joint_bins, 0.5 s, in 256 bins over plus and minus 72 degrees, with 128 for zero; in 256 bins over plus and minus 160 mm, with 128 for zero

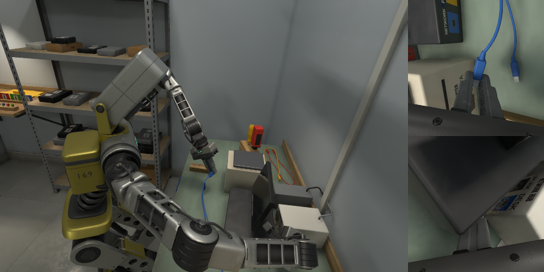R joints 99 70 -119 63 -33 67 -156, 499 -435 35, 28 60 -75, 67 44 60, 0. L joints 129 7 -126 110 -83 30 -42, 417 -75 104, 31 -39 -87, -53 68 -50, 11. Torso joints 291. Base. Camera 49 -778 697, 36 80 -47, 92 -39 5

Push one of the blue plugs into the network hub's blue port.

139 158 127 172 100 106 165 0 104 152 152 129 147 126 51 0 128 128 128 128
